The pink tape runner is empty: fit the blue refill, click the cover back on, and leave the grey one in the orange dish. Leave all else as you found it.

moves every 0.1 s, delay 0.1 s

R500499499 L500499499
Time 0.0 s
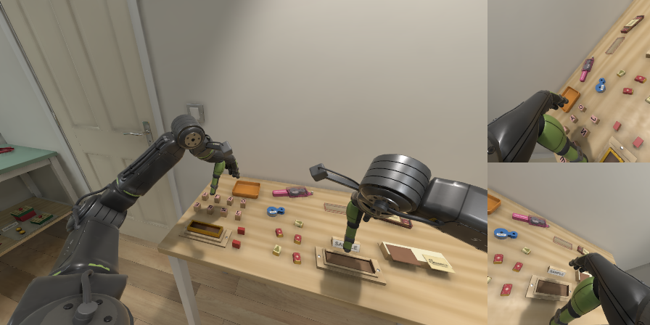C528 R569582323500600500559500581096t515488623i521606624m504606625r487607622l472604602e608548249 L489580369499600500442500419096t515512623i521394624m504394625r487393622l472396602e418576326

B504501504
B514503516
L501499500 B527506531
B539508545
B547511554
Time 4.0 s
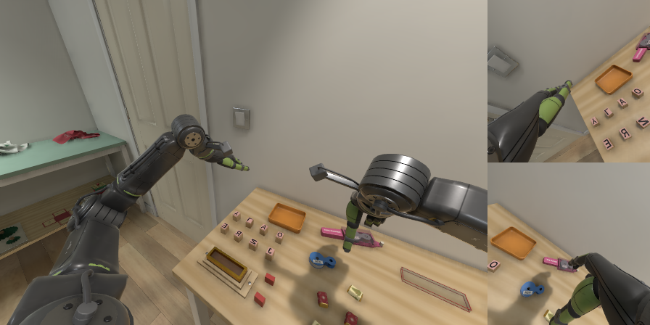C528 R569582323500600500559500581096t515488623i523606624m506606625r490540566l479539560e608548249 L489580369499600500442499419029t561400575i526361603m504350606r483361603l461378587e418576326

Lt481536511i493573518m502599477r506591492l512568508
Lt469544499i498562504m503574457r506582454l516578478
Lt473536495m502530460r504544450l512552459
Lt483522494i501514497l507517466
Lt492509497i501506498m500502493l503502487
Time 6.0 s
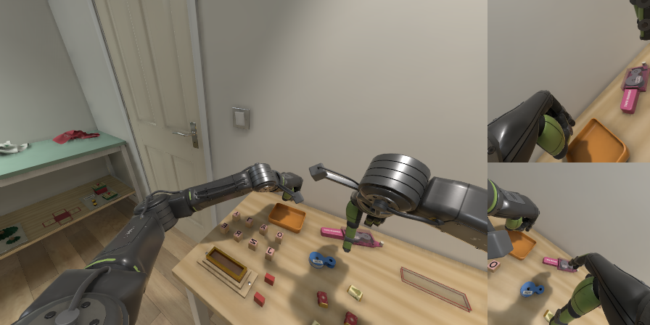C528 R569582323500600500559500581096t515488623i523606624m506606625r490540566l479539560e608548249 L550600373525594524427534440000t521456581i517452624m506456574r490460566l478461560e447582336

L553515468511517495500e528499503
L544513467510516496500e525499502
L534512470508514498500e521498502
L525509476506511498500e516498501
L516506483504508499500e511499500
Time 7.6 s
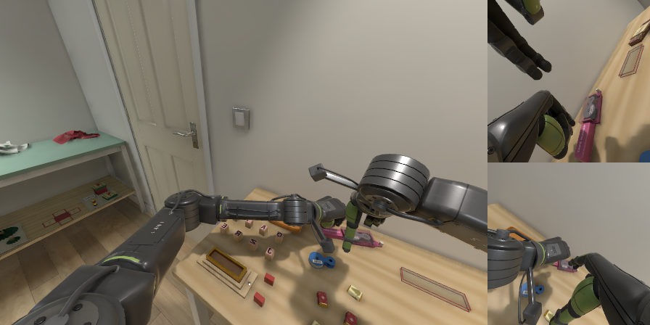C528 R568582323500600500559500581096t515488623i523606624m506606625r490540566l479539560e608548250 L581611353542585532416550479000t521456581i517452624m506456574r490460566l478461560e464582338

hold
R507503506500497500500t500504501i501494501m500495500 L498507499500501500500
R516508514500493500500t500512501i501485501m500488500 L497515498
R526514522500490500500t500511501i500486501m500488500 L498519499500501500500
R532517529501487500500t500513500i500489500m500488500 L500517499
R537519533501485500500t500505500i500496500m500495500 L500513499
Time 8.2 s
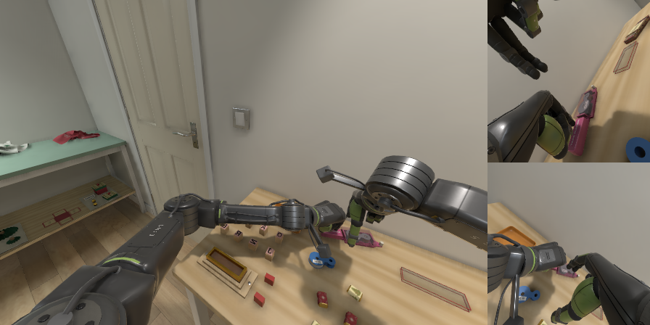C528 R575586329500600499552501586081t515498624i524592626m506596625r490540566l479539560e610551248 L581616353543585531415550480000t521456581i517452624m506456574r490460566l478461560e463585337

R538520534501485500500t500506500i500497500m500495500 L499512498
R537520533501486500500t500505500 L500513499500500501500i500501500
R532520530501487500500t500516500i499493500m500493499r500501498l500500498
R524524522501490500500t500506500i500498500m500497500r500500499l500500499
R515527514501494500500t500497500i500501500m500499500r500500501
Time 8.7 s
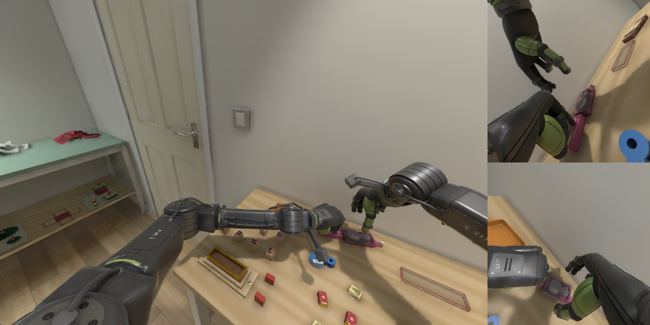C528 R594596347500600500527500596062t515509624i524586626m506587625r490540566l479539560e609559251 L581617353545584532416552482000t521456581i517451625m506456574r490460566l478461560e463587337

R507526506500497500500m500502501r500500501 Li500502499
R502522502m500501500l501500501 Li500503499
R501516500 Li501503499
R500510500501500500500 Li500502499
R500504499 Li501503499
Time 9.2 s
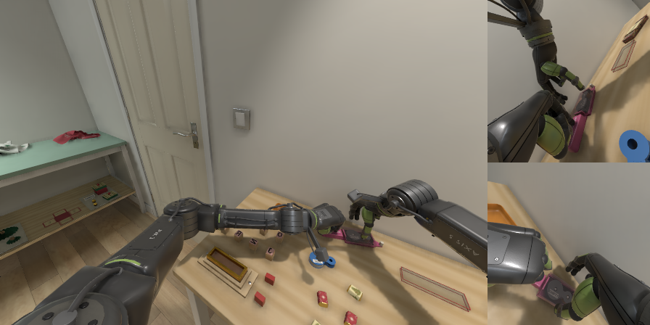C528 R598609350500600500521500598065t515507624i524587626m506587625r490540566l479539560e608565252 L581617353545584532416552482000t521456581i517451625m506456574r490460566l478461560e463587337

Li501504499
R501500500 Li500501500
Li501504499
hold
hold
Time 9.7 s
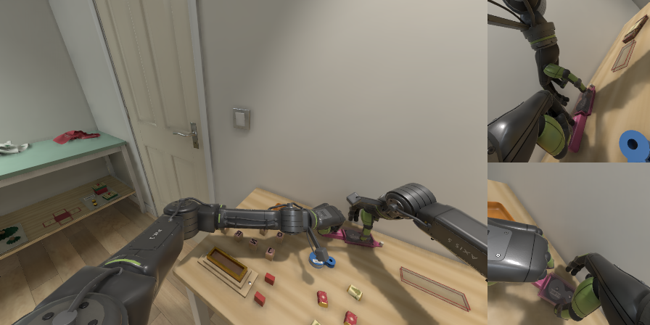C528 R598610350500600500521500598065t515507624i524587626m506587625r490540566l479539560e608566252 L581617354545584532416552482000t521456581i517451625m506456574r490460566l478461560e463587337

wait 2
R502499499 Li500504498
hold
Li501505498
hold
Li501506498
R500500499 Li501507498
R500505498 Li501506498
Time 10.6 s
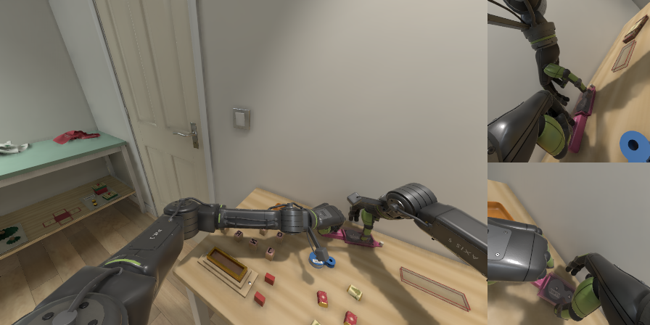C528 R599610350500600500521500598065t515507624i524587626m506587625r490540566l479539560e608566252 L581617354545584532417552482000t521456581i517451625m506456574r490460566l478461560e463587337

R500511497500501500500 Li501505498
R501515497
R500514498 Li500503499
R500511499 Li501504498
R500508499
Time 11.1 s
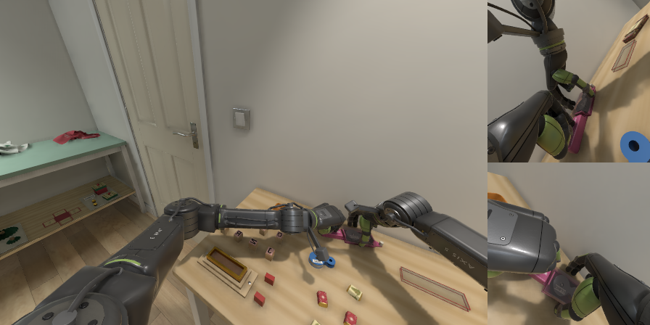C528 R598616349500600500522500597065t515507624i524587626m506587625r490540566l479539560e608569251 L581617354545584532416552481000t521456581i517453624m506456574r490460566l478461560e463587337

Li500503499
Li500502499
hold
hold
Rt500505500i500496500m500495500 Li500502500
hold
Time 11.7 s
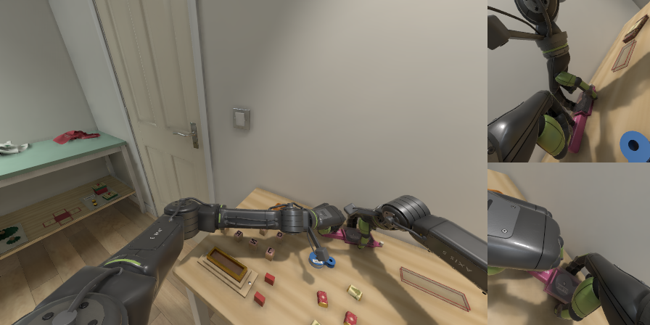C528 R598618349500600500522500597065t515507624i524587626m506587625r490540566l479539560e608570251 L581617354545584532416552481000t521456581i517453624m506456574r490460566l478461560e463587337

Rt500505500i500496500m500495500
Rt500504500i500496500m500495500 Li501504499
Rt500504500i500495500m501500500 Li501505498
Rt500504500m500501500
Rt500499500i500501500m500501500 Li500503499
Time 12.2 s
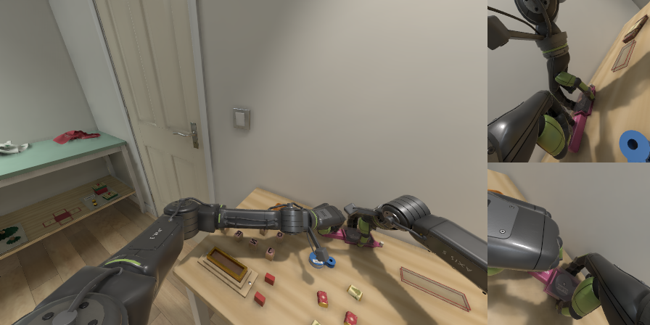C528 R598618349500600500522500597053t515513624i524581626m506582625r490540566l479539560e608570251 L581617353545584532416552482000t521456581i517452624m506456574r490460566l478461560e463587337

Rt501515498i499492499m500491498r500500499l500500499
Rt502532492i499483497m500483496r500500497l500500497
Rt504544485i498476495m499477493
Rr500500497l501500497
R500494500t504544484i498475494m499476493r500500497l501501498
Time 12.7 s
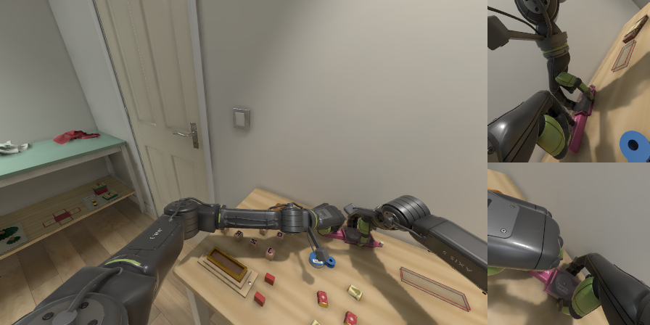C528 R598618349500600500522500597049t515516624i524580625m506580625r490540564l479539557e608570251 L581617353545584532416552482000t521456581i517452625m506456574r490460566l478461560e463587337

R501488500l501501498
R501482501r500500497l500500498
R500476501
R500485498i498475495r500500497l500500498
R500491499
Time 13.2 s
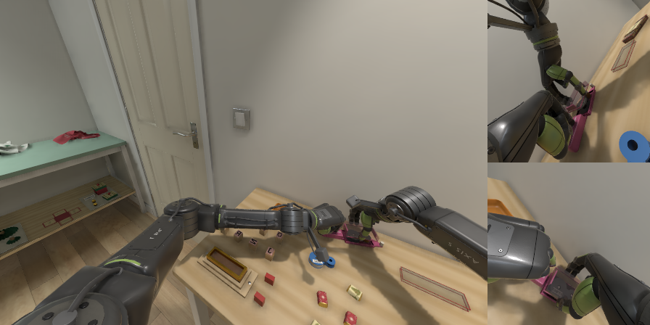C528 R598612350500600501522499597048t515516624i524580625m506580625r490540560l479540554e608567251 L581617353545584532416552482000t521456581i517451625m506456574r490460566l478461560e463587337

Li501505498
Rr500501498l500501498
R501500499
Li500503499
Rr499501499l500501499
Li500502499
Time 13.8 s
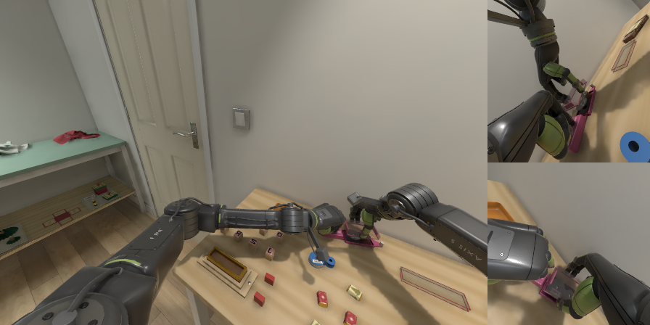C528 R598610349500600500522500597048t515516624i524580625m506580625r490541557l478541551e608566251 L581617353545584532416552482000t521456581i517452624m506456574r490460566l478461560e463587337

R501498498 L499511499
R503495491r500502499 L501504499
R506492482 L502496500
R510490468e522500472 L502490499
R512490456e527503461 L501485498i500502499
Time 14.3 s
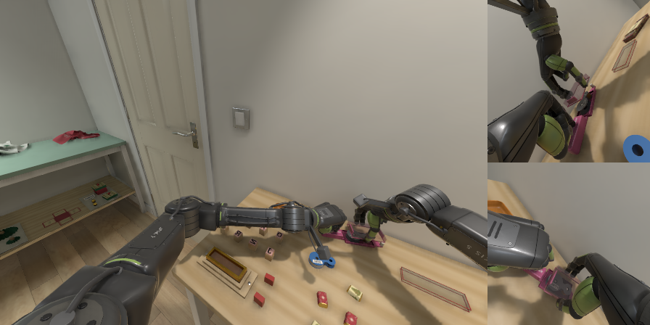C528 R599608345500600500522500597048t515516624i524580625m506580625r490543556l478542550e611565247 L581617353543585531416550481000t521456581i518454624m506456574r490460566l478461560e463586337

R514493447e528501454 L501484497500499500500i499497501
R515495444499501500500 L501485498499497501500i499495502
R515497446499501501500 L505490497497490504500i499495502e516491502
R514497450 L509492497494484507500i500498501e529492500
R513498454 L512493495492478509500e539493497
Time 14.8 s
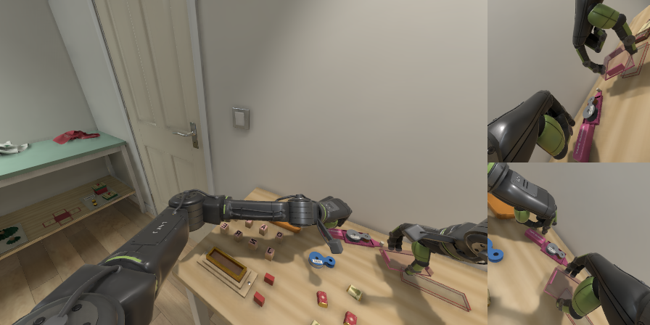C528 R607605316500600501523499597048t515516624i524580625m506580625r490543555l478542550e625565222 L583610353536587532416546471000t521456580i517452625m506456574r490460566l478461560e467581338

R511498460499501500500 L513493495490475509500
R509498467 L513493495489474509500
R507498473 L513493496488473507500
R505499480 L512493496487473505500
R503499486 L510494497487475504500
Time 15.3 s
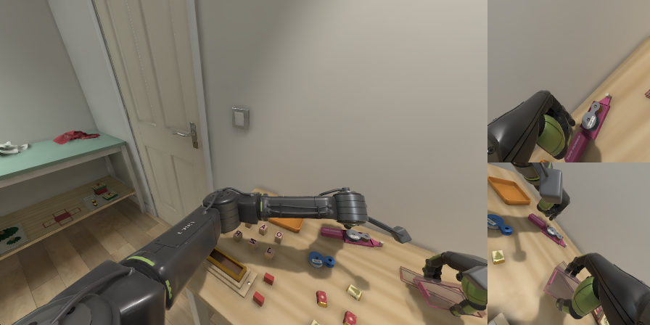C528 R612604298500600500524500597048t515516624i524580625m506580625r490543555l478542550e628564202 L589607350509597523436524427000t521456580i518452625m506456574r490460566l478461560e490577334

R500498493 L509494498489477503500
R498498498 L507495498490480502500
L506496498491483500500
R499499500 L504496499493485500500
L503497499495489500500e514488491
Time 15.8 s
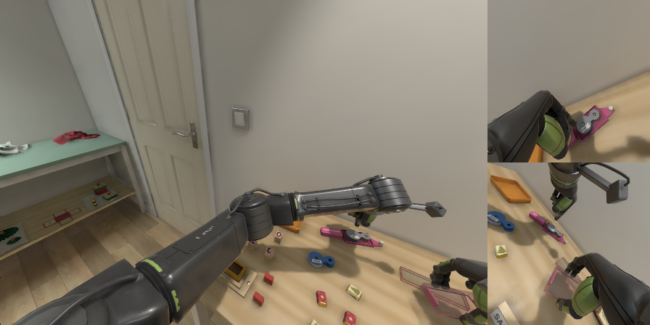C528 R613604295500600500524500597048t515516624i524580625m506580625r490543555l478542550e628564198 L593605348500600506465505406000t521456580i518452625m506456574r490460566l478461560e508573324

L502497499497492499500
hold
L499499500499499500500
hold
hold
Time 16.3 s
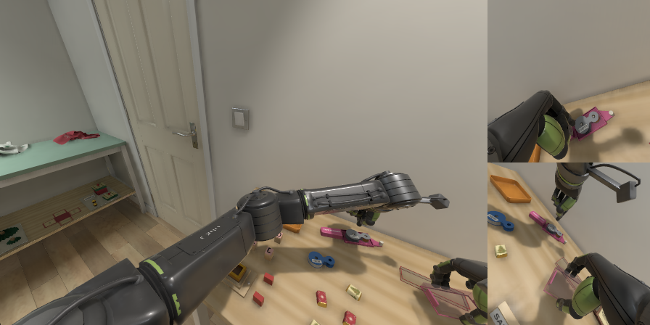C528 R613604295500600500524500597048t515516624i524580625m506580625r490543555l478542550e628564198 L594605348500600500478500402000t521456580i518452625m506456574r490460566l478461560e512569322

hold
hold
R498498500
R497498500 L497499500
hold
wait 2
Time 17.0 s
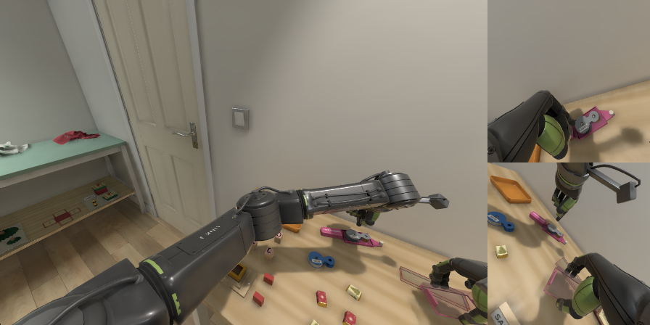C528 R612604295500600500524500597048t515516624i524580625m506580625r490543555l478542550e628564199 L594605348500600500478500403000t521456580i518452625m506456574r490460566l478461560e512569322

Lt500499502i499497501m500500501
Lt500500515i499483504m500499511
Lt497517537i501462504m499491532
Lt495545541i504456501m499462546l501500500
Lt495551527i505465498m501441538
Lt498538507i505480496m501455519
Lt499519498i504487497m501474502
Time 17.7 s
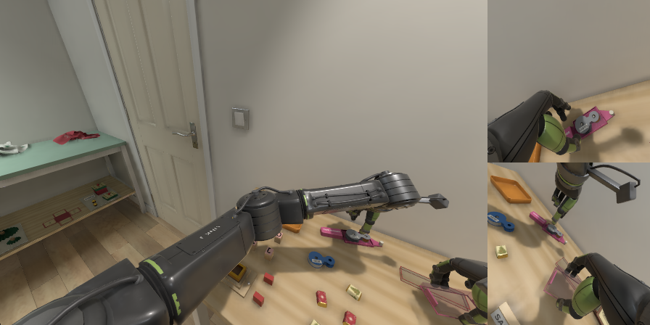C528 R612604295500600500524500597048t515516624i524580625m506580625r490543555l478542550e628564199 L594605348500600500478500403062t516493626i520407628m505423623r490460566l478461560e512569322

Lt500508498m500489499
hold
hold
L500506501t500488501i500511500m500512500
L501514504t500489501m500512500
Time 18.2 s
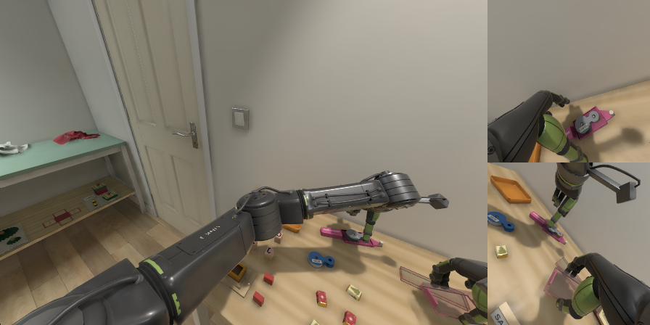C528 R612604295500600500524500597048t515516624i524580625m506580625r490543555l478542550e628564199 L594605348500600500478500403096t515512623i524397625m506395625r490460566l478461560e512569322

L501520505t500486501i500511500m500512500
L501521504t500489500i500510500m500512500e501505498
L500520502t500495500i501500500m500503500e499501500
L498516501t500487500i500507500m500506500r500500499l501500498e499503500
L498511500t500496500i500503500m500505500r501500500l501500499e500504499
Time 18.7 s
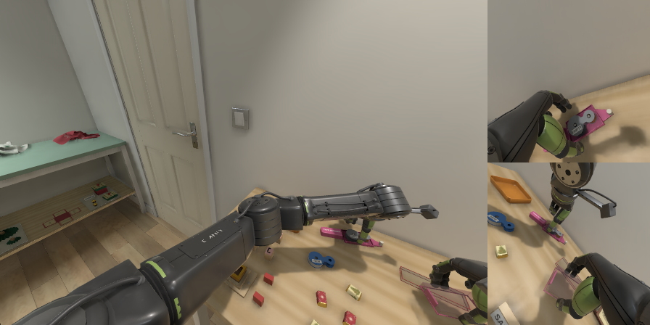C528 R612604295500600500524500597048t515516624i524580625m506580625r490543555l478542550e628564199 L595615350500600500477500403066t515494625i524413626m506413625r490460566l478461560e512572321

L499507500t500497500m500505500
L499503500t500494499i500503499m500504499
Lt501476496i499511499m500511498r499500498l500499498
Lt500494500i500503500m500504500r499500500l500499500
Lt499508501i500498501m500498501l500500501
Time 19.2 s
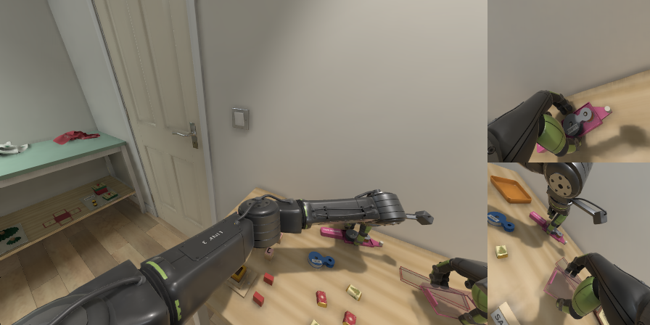C528 R612604295500600500524500597048t515516624i524580625m506580625r490543555l478542550e628564199 L595619350500600500478500403046t516481624i524419625m506420625r491460566l479461559e512574321

Lt499515501i500495500m501495501
Lt500509500i500497500
Lt500495500i500505500m500505500
Lt500494500i500505500m500505500
Lt500494500i500505500m500505500
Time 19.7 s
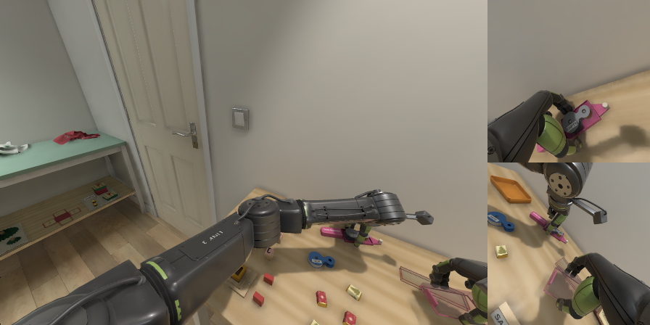C528 R612604295500600500524500597048t515516624i524580625m506580625r490543555l478542550e628564199 L595619350500600500477500403054t515488624i523418626m507419625r490460566l479461560e512574321

Lt500495500i500506500m500505500
Lm500505500
Lt500496500i500506500m500505500
Lt500500499i500501500m500501500
Lt500495499i500503499m500502499r500500499l500500499
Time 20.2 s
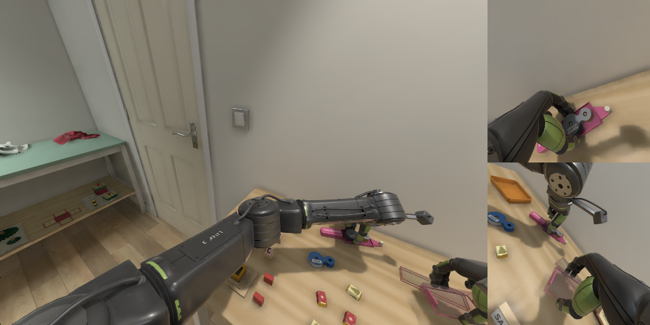C528 R612604295500600500524500597048t515516624i524580625m506580625r490543555l478542550e628564199 L595619350500600500477500403039t515481625i524427626m506426626r490460566l479461560e512574321

L498498499t501491499i500504499m500504499r500500497l500500498
L498492499t501489499i500505499m500505499l501500497
L497483501t501489498i499505499m500506498r500500497
L490474504t501488498i499507499m500507498r500500497l501499497
L479471509500499499500t501487497i499508498
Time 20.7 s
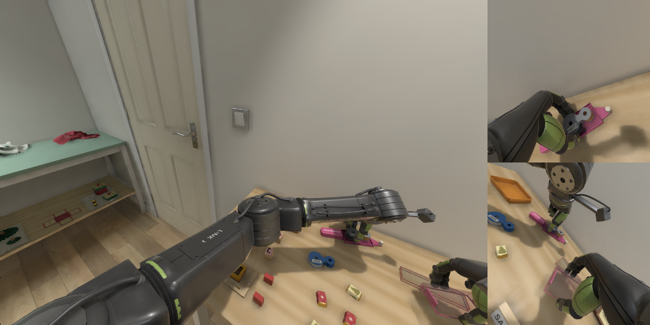C528 R612604295500600500524500597048t515516624i524580625m506580625r490543555l478542550e628564199 L595616350500600500477500403036t515479624i524428625m507428625r490460563l479461557e511572321

L464478517500498500500t501486497m499507498r500500497l500500498
L452488524500497500500r500499497l500500498
L446496527500497500500e453502525
L445499526500497500500i499508499r500499497l500499498
L448498524
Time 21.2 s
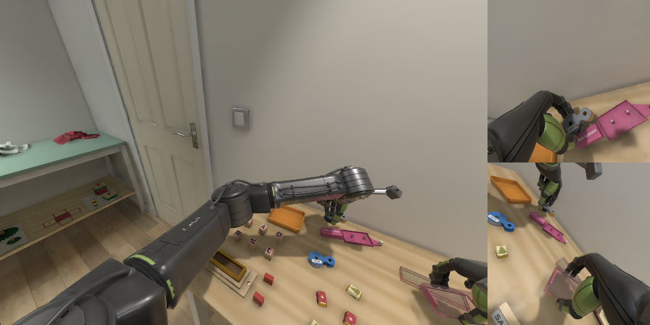C528 R612604295500600500524500597048t515516624i524580625m506580625r490543555l478542550e628564199 L575607360500600500481501402035t515479624i524429625m506429625r490459559l479460553e494571333

L452499522499498500500
L458499520499497500500t500485497r500499499l500499499
L465500517
L471500514500499501500e475499503
L477501511500499501500r499499499e481498502
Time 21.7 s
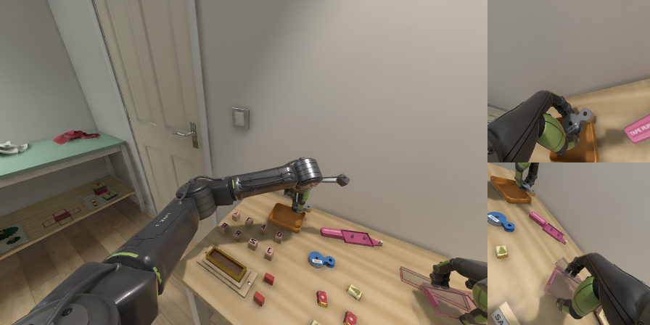C528 R613604295500600500524500597048t515516624i524580625m506580625r490543555l478542550e629564198 L553607371501600500485500401035t515479624i524429625m506429625r490458557l478459552e472573339

L484501507e487499501
R499499499 L489500504500499500500
hold
L498499500
hold
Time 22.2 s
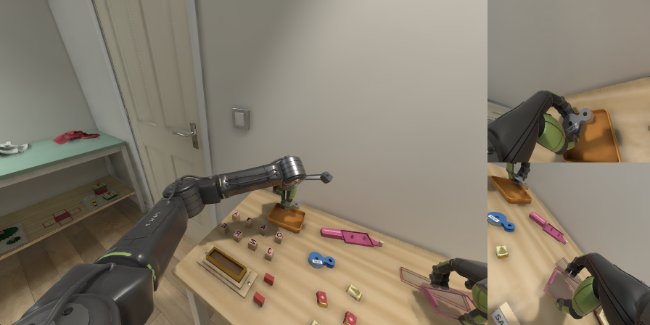C528 R612604295500600500524500597048t515516624i524580625m506580625r490543555l478542550e629564198 L544608376500600500487500401035t514479624i524429625m506429625r489458556l478458551e465572340

hold
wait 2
L498503494
L497508488
L497513488
L498515492
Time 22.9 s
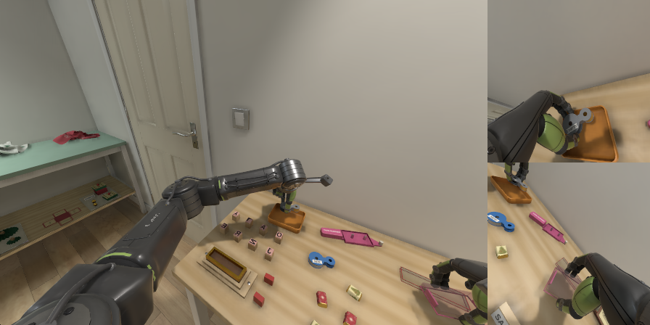C528 R612604295500600500524500597048t515516624i524580625m506580625r490543555l478542550e628564198 L543610374500600500487500401035t514479624i524429625m506429625r489458556l478458551e464574340

L498516497
L499515499
L499512499
L499507499
L499503500
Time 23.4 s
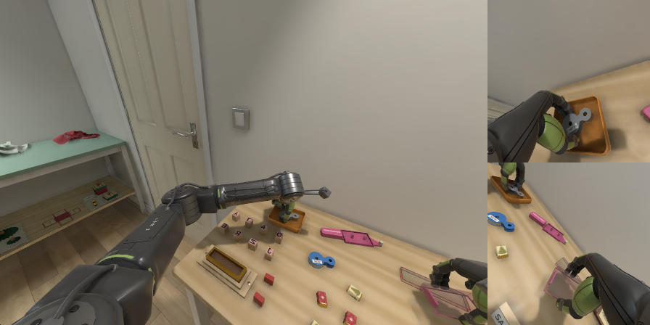C528 R613604295500600500524500597048t515516624i524580625m506580625r490543555l478542550e629564198 L543618372500600500487500401035t514479624i524429625m506429625r489458556l478458551e463578339

hold
hold
Lt502489498i499506499m500505499
Lt501496500i500502500m500502500
L499499499500501500500t500501500i500499500m500499500
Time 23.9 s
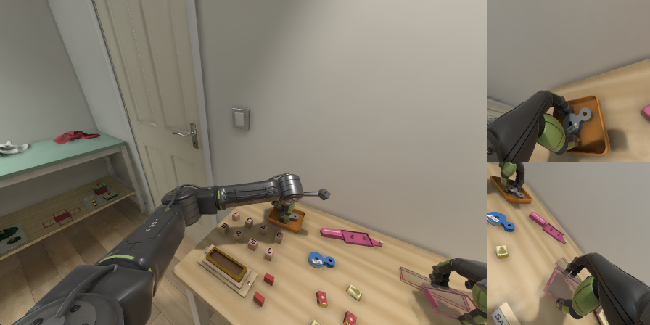C528 R613604295500600500524500597048t515516624i524580625m506580625r490543555l478542550e629564198 L543619372500600500487500401035t514479624i524429625m506429625r489458556l478458551e463578339

L499498499t500503500i500497500m500497500
L499491499t500505500i500495500m500495500
L500481497t500506500i500492500m500493500r500500503l500501501
L504472486t500504500i500495500m500495500r500501504l501502505e506486503
L509470473r501502507l500501504
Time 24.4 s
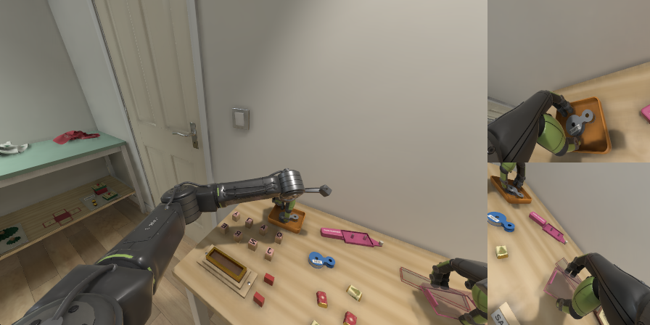C528 R612604295500600500524500597048t515516624i524580625m506580625r490543555l478542550e629564198 L543614371500600500486500401048t514485625i524422626m506422625r489458557l478459552e463577339

L514480459500501500500r500501504
L518491450500502500500r500499503l500500502
L518498450500502501500r500500502
L516500454500502501500r500500502e526501496
L514503459499502500500l501500502e520493498
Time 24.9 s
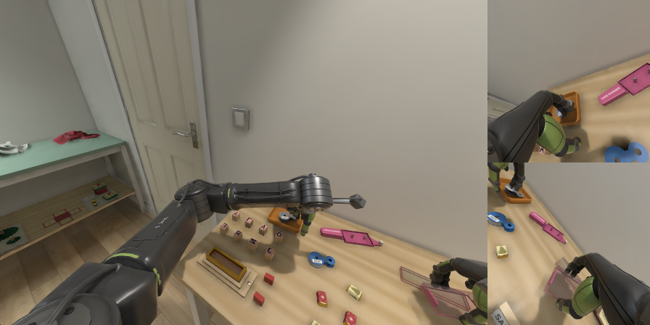C528 R612604295500600500524500597048t515516624i524580625m506580625r490543555l478542550e628564198 L551607348500600501484501401050t514486624i524421626m506421625r490459564l478460557e472575339

L511505466499502500500r500500502e516488499
L508508474e513489499
L506508480r500501501l500500501e511489499
L504507485l500501501e509491499
L502504491500501500500e506495499
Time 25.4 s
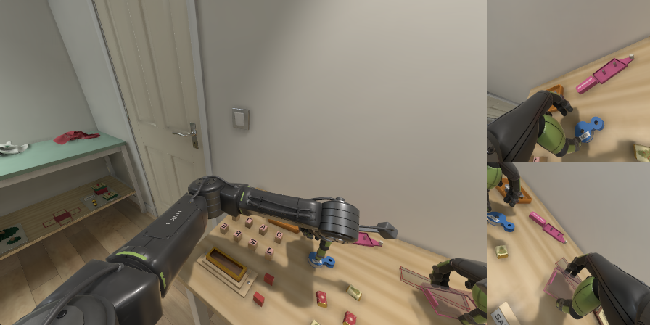C528 R612604295500600500524500597048t515516624i524580625m506580625r490543555l478542550e628564199 L557611333500600500482500402050t514486624i524421626m506421625r490459566l478460559e481570338

L500501496e501499500
Le500500500
L499499499
hold
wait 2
L498506498t501503500i500497500m500497500
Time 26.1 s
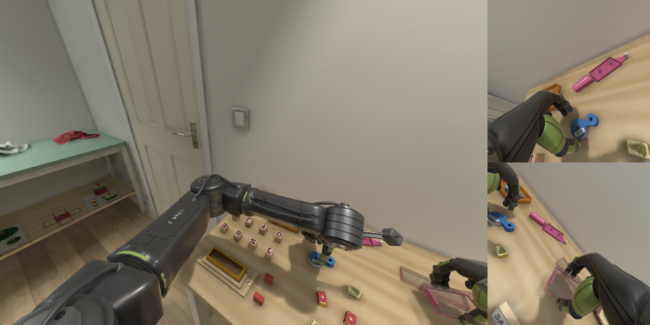C528 R612604295500600500524500597048t515516624i524580625m506580625r490543555l478542550e628564199 L557612331500600500481500402050t514486624i524421626m506421625r490460566l478461559e482568338

L498512497500501500500
Rt505544483i497475495 L498514498t500502500
L499513499
L499511499
L499507500
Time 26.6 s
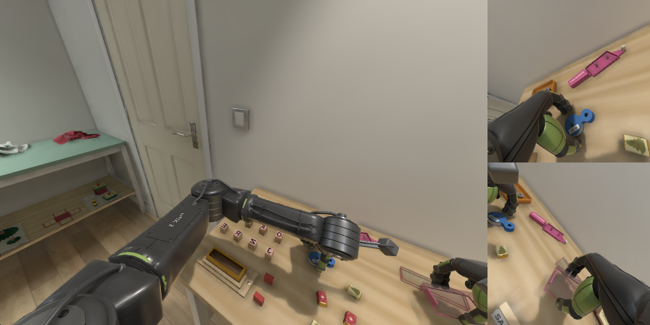C528 R612604295500600500524500597048t516516624i523580625m506580625r490543555l478542550e628564199 L557618330500600500480500402056t515489624i524418626m506418625r490460566l478461559e482572338

hold
L498500500
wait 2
Lt500494500i500505500m500505500
hold
Li500505500m500505500
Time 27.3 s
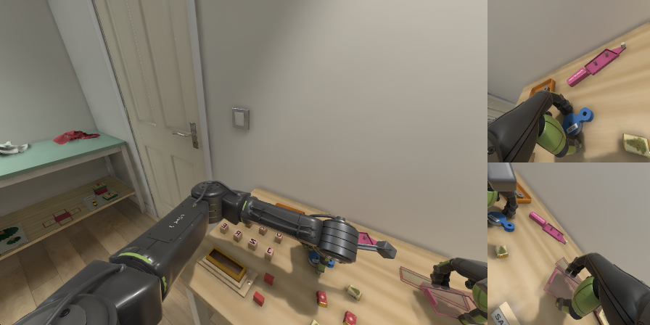C528 R612604295500600500524500597048t516517624i523580626m506580625r490543555l478542550e628564199 L557620330500600500480500402054t515488624i524419626m506419625r490460566l478461559e482573337

Lt500496500i500505500m500505500
Rt503544484 Lt500496500i500505500m500505500
Lt500496500i500506500m500505500
Lt500496500i500506500m500505500
Lt500501500i500503500m500505500
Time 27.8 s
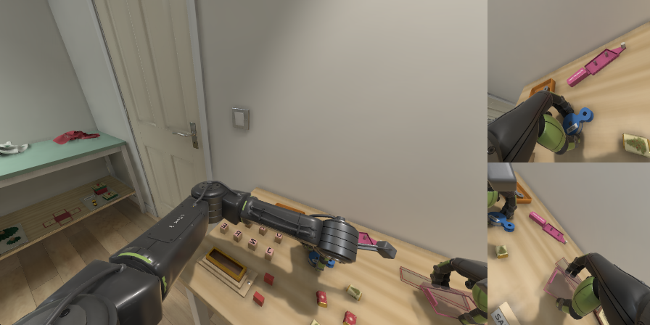C528 R612604295500600500524500597048t516516624i523580626m506580625r490543555l478542550e628564199 L557620330500600500480500402038t515481625i524427626m506427625r490460566l478461559e482573337

Lt500497499m500501499
Lt501490498i499504499m500502499r500500498l501500499
Lt501484497i499506498m500504498r500500497l501500497
Rt502544484m500477493 Lt501484497i499507498m500506498
L499498500i499508498m500507498r500500497l501500497
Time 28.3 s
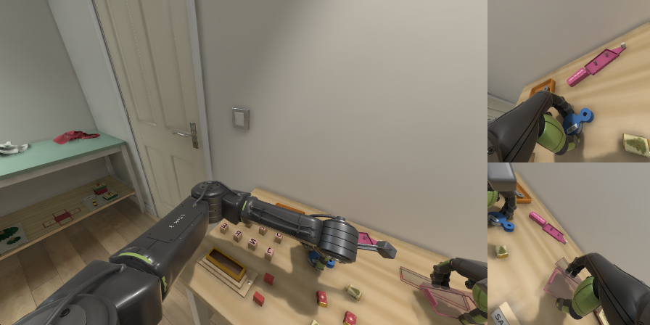C528 R612604295500600500524500597048t516516624i523580626m506580625r490543555l478542550e628564199 L557620330500600500480500402036t515480624i524429626m506429625r490460565l479461559e482573337

L500490500r500500497l501499497
L504480502
L514472507r500500497l500500498e511484499
L525469514l500500498e517481497
L537477521500501500500r500499497l500500498e525483493
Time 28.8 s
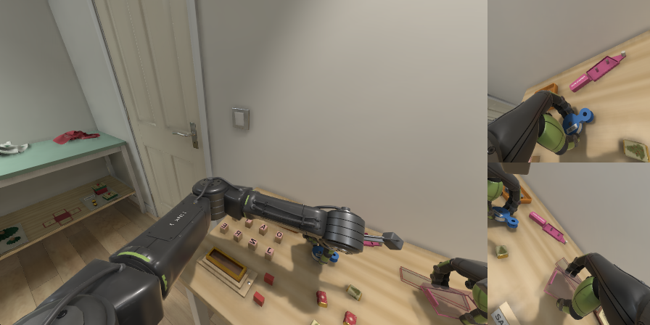C528 R613604295500600500524500597048t515516624i523580626m506580625r490543555l478542550e629564198 L560613332500600500480500402035t515479624i523429625m506429625r490460560l479460554e484569337

L544490524
L544497524500501499500
L541499523r500499499l500499499
L534504520
L528508516
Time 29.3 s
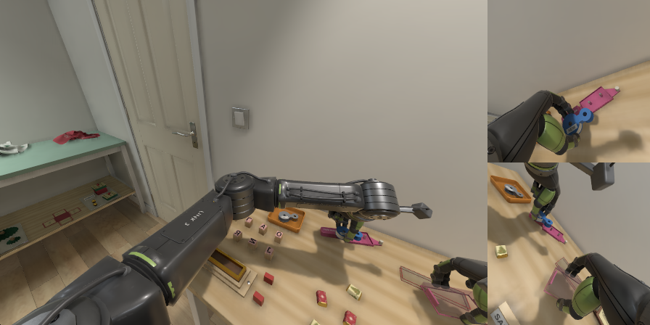C528 R612604295500600500524500597048t515516624i523580626m506580625r490543555l478542550e628564199 L582607343499600499478499402035t515479624i523429625m506429625r490459557l479460552e500563330

L522510513r499499499l500499499
L516510510501501499500
L510509507
L506505504
L502502501
